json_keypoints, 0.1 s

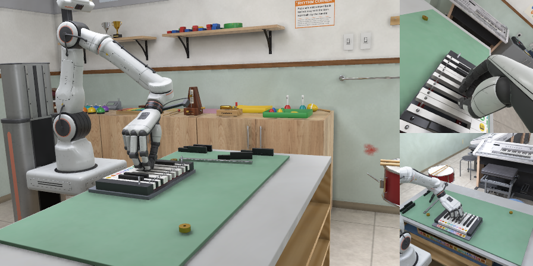R 485 -107 66, 5 -9 -100, -4 -100 8, 11, tips 22 52 176, 34 84 178, 9 85 178, -14 58 89, -31 56 81. Base. Camera 1200 -1173 387, -43 89 -17, 90 43 -4
{"arm": {"points": [479.6, -96.7, 185.0, 485.9, -91.7, 64.3, 484.6, -122.4, 66.9], "thumb": [21.5, 52.3, 175.7], "index": [33.8, 84.1, 177.9], "middle": [8.6, 84.7, 177.7], "ring": [-14.5, 57.8, 89.3], "little": [-30.6, 55.8, 80.6]}, "base": [0.0, 0.0, 0.000]}

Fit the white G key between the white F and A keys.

{"arm": {"points": [479.5, -96.5, 184.9, 486.0, -87.3, 63.8, 484.2, -126.1, 67.1], "thumb": [20.8, 46.5, 176.9], "index": [34.0, 86.5, 178.5], "middle": [8.6, 87.2, 178.2], "ring": [-14.4, 57.8, 92.2], "little": [-29.6, 55.5, 84.3]}}
